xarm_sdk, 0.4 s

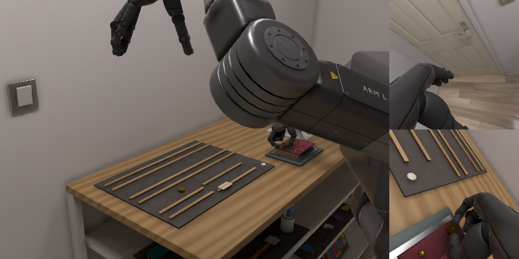R 129 -679 35, 0 0 -100, 100 -8 0, 5, tips 14 33 108, 20 62 109, 6 44 69, -10 41 62, -21 40 56. L 465 81 531, 0 0 -100, -100 0 0, 96, tips 15 12 123, 21 -106 124, 4 -106 125, -13 -107 122, -28 -104 102. Base. Camera 331 787 646, 8 -93 -35, -100 -9 0
right.set_servo_cartesian([128.9, -678.5, 35.4, 179.8, 0.2, 85.6])
right.set_gripper_position(46)
right.move_thumb(13.8, 32.6, 107.6)
right.move_index(19.6, 61.6, 109.0)
right.move_middle(6.3, 43.9, 69.2)
right.move_ring(-10.0, 41.2, 62.0)
right.move_little(-21.3, 40.2, 55.9)
left.set_servo_cartesian([465.2, 81.5, 531.2, 179.9, 0.0, -90.0])
left.set_gripper_position(850)
left.move_thumb(15.1, 12.0, 123.1)
left.move_index(21.1, -105.7, 124.2)
left.move_middle(4.0, -106.2, 125.3)
left.move_ring(-12.5, -106.9, 121.5)
left.move_little(-28.1, -104.4, 102.2)
base.move(0.0, 0.0, 0.0)

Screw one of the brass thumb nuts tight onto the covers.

right.set_servo_cartesian([129.4, -677.8, 35.0, 179.8, 0.1, 85.5])
right.set_gripper_position(74)
right.move_thumb(19.4, 29.2, 106.3)
right.move_index(17.3, 64.3, 107.7)
right.move_middle(6.3, 43.9, 69.3)
right.move_ring(-10.1, 41.2, 61.4)
right.move_little(-21.7, 40.2, 55.1)
left.set_servo_cartesian([465.4, 81.6, 531.1, 179.9, -0.1, -90.0])
base.move(0.1, 0.0, 0.0)
